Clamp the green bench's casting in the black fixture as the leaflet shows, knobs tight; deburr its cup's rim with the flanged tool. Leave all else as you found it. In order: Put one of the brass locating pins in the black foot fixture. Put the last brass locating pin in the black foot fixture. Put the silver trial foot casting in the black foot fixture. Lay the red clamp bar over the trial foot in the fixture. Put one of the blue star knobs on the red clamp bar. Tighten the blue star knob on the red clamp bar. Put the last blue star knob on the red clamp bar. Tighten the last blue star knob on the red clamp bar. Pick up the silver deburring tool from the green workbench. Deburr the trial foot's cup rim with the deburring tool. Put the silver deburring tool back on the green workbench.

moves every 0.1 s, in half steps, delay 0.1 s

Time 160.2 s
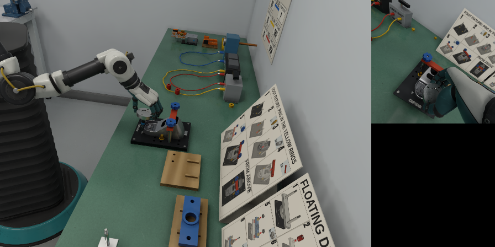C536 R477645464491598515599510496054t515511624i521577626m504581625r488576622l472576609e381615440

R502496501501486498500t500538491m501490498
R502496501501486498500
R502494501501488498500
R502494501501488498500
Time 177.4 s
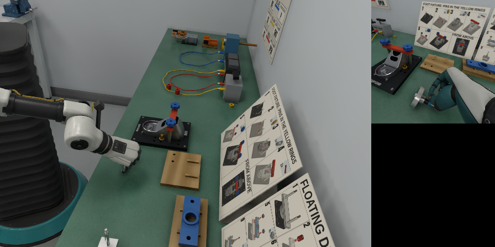C536 R470658415503590544600501491000t516541620i517552620m506544568r490540561l479540555e368586392

Rt499495504i498507504
Rt500503501i500499501
Rt500506500i500494500
R499496502t500506500i501495500
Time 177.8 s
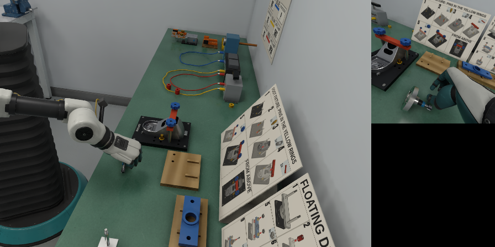C536 R470658413502593536600501491001t515536624i516559626m506544574r490540566l479539559e368587393

Rt500504500i501494500
Rt500504500i501494500
hold
Rt500489502i499510502
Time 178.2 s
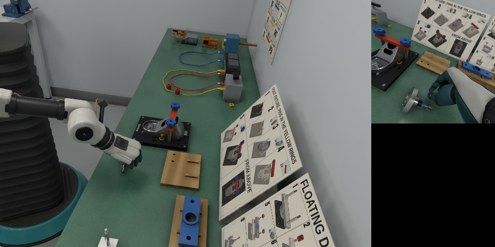C536 R470658413502593536600501491000t515541625i517554626m506544574r490540566l479539559e368587393

Rt499467502i498533502
Rt500458501i498547499
Rt501465498i500536497
Rt501475496i501519497
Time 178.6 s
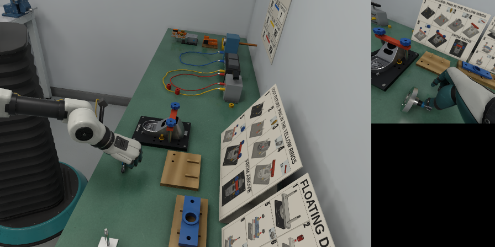C536 R470658413502593536600501491046t515506627i514591628m506544574r490540566l479539559e368587393

Rt500486496i500510497
Ri500507498
Rt500497499
hold
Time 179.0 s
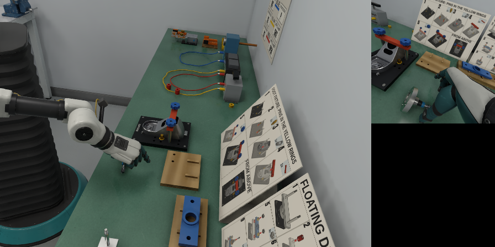C536 R470658413502593536600501491071t515489623i515605624m506544574r490540566l479539559e368587393

R496498505504500500500t500510502i500490502
R491498505516498499500i500489502
R487500505527496499500i500493501
R487500505534496498500t500504500i500496500
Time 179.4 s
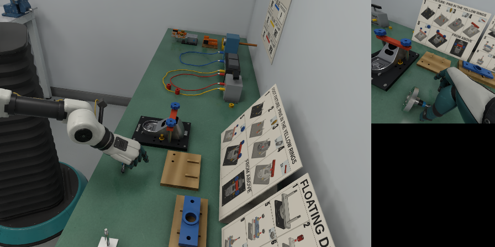C536 R469658414502591541600501492058t515497625i515595626m506544574r490540566l479539559e368585391

R485500508536496499500t500503500
R484500510537496497500
R486498511537494497500t500505501i500494501m500500499
R485500513539494496500t500501500i500499500m500499500
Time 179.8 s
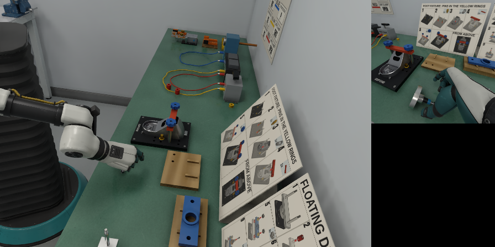C536 R466659415502579561600501495053t515500625i515593626m506544574r490540566l479539559e371583391

R487504518537494497500t500506500i500494500m500500499
R488510525532496497500t501516500i501485500m500500497r500500497l500500498
R491514529523498498500t500498499i500503499m500500501r499500500l500500501
R495514531513498500500m500500501r500500501l500500501
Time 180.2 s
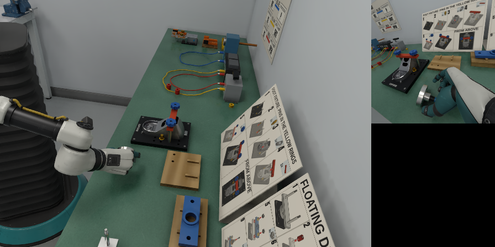C536 R464660419501563578600500498037t516511625i516581626m506544572r490540564l479539558e373589396

R497514530m500500502r500500502l500500501
R498514528
R498514523
R500506515
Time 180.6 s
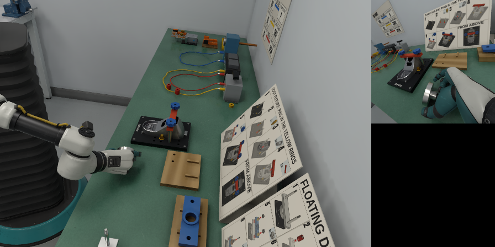C536 R464663424501560580600500499052t515501624i515592625m506543574r490540566l479539560e373593399

hold
hold
hold
Rt500507500i500494500
hold
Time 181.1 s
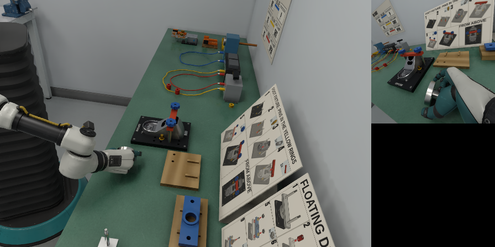C536 R464664426501560580600500499050t515502624i515591625m506543574r490540566l479539560e373593400

Ri500494500
Rt500506500i500494500
Ri500494500
Rt499500500i500494500
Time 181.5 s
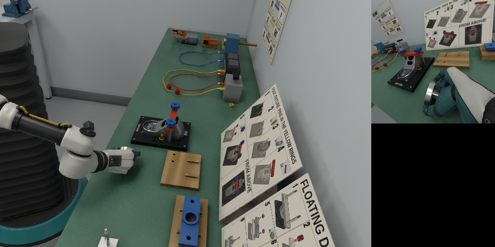C536 R464664426501560580600500499040t515509624i515584625m506543574r490540566l479539560e373593399

Rt500510500i500490500m500500499r500500499
Rt501524497i502477497m500500497r500500497l500500497
Rt503538492i503467492l501500497
Rt503538492i504466492m500500497r500500497
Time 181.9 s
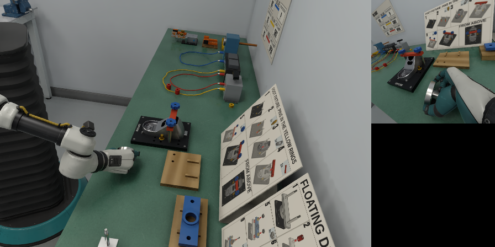C536 R464664425501560580600500499037t515510624i515581625m506543572r490540564l479539557e373593399

R499488502t503538491i504464490m500500497r500500497l501501497
R500468500496500500500m500500497
R503454495488502501500m500500497r500500497
R503458484472502503500m500500497r500500497l500500498
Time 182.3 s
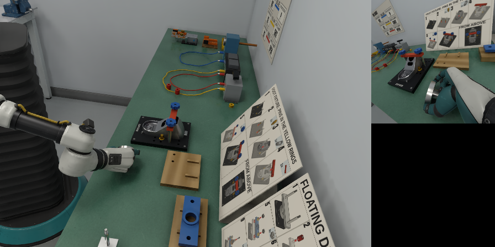C536 R464659424501564577600501498037t514511624i515581625m506544568r490540560l479540554e372589396

R506474478459502503500
R509482476451500501500m500500497r500501498l500500498
R510488478453500502500
R510492478455502501500
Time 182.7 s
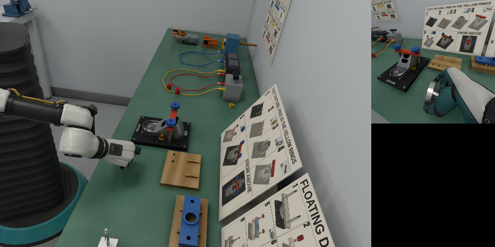C536 R466658419500582557600502498037t515511624i515581625m506544565r491541558l479540552e369582390

R509496480457502502500m500501498r499501499l500501499
R510496478453502502500
R509498476448502502500
R511498472442504502500r500501499l500501499
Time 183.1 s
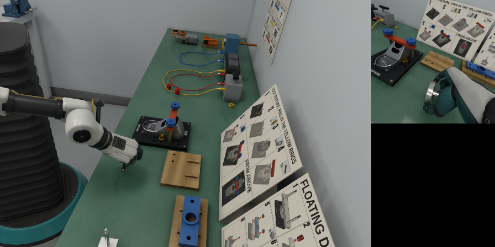C536 R468658413498597525600503496037t515511624i515581625m506545563r490541557l478541552e367586392

R513502467435504503500
R517502464428504504500
R519504460420504505500
R517506459420502505500
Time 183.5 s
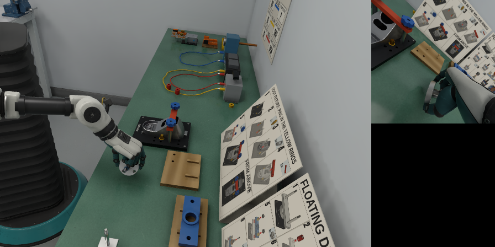C536 R471659404497599485600502492037t515511624i515581625m506545563r490542556l478542551e368599403

R516508461420502505500
R514512460420504505500
R514514460420504507500
R514518460421502508500
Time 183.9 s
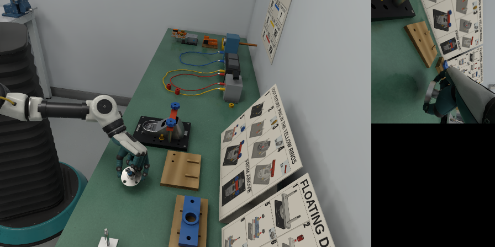C536 R474661393492575434599501489037t515511624i515581625m506545563r490542556l478542551e374611422

R511528472440500505500
R505538485463500503500
R499532493482500500500
hold
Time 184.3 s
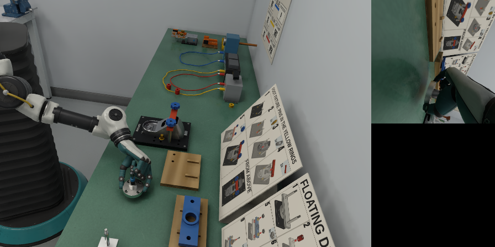C536 R476667389491558419599500488037t516511624i515581625m506545563r490542556l478542551e380614433

hold
hold
R497496501
hold
R497502501498500504500
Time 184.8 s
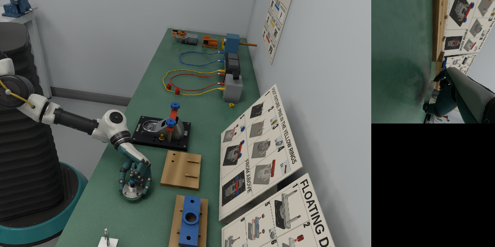C536 R476667389491558419599499488037t516511624i515581625m506545563r490542556l478542551e380614433

R497508501497500505500
R497512501497500505500
R498510499498500504500
R497506501498500504500
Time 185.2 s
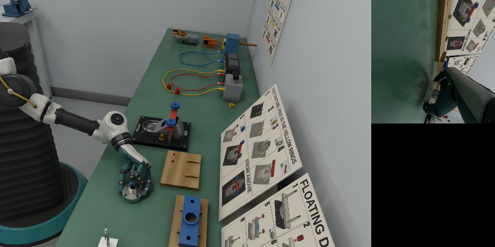C536 R475669389489556418599502488037t516511624i515581625m506545563r490542556l478542551e382613435

hold
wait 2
Rt500521497i502479497
Rt500502500i500498500
Rt500498500i500502500
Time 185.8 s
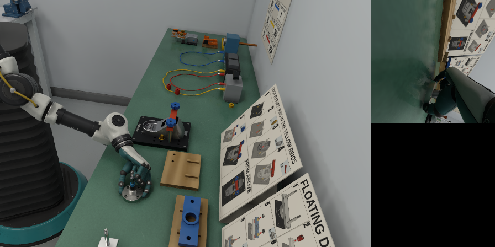C536 R475670389488556418599503488039t516510624i514582625m506545563r490542556l478542551e382613435

Rt500497500i500504500
Rt500491499i501509500m500499502r500499502l500499501
Rt499488499i501514500m500499506r500500504l500498504
Rt499492500i501514500m500498507r500499503l501497504
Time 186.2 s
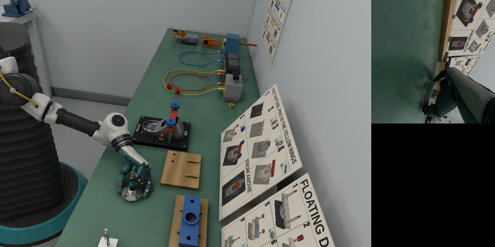C536 R475670389488556418599503488051t516501624i514591625m506544565r490541558l478541552e382613435

Rt499498500i502510499m500499507r500499506l501499505
R499490506m500500505
R500478518t500502500m500501504r500499504l500500503
R502462529501500498500i500498500r500500502
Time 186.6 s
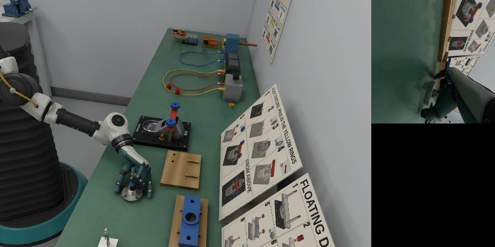C536 R475669389488556418599503488058t515499624i516601625m506543572r490540563l479540557e382613435

R500448538503502499500i499493501r500500502l500500502
R489434537511508496500
R474420536521516492500
R459408532532522488500i500498500
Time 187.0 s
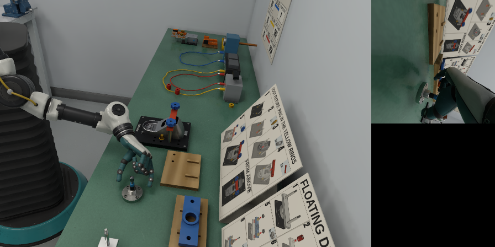C536 R475660396487560421599502485054t515500624i515595625m506543574r490540566l478539559e378615433

R450402532539526487500
R444398529542528486500
R444398529542530486500
R448402526542528486500
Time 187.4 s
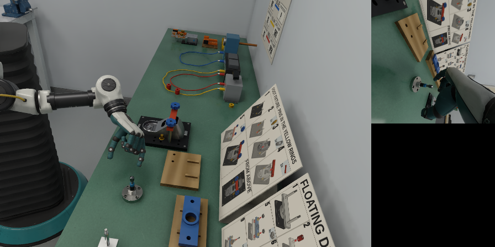C536 R465643403482579441595499470054t515500624i515593625m506543574r490540566l478539559e372610419

R456418524536524490500
R466440517525518494500
R482466511514512498500
hold
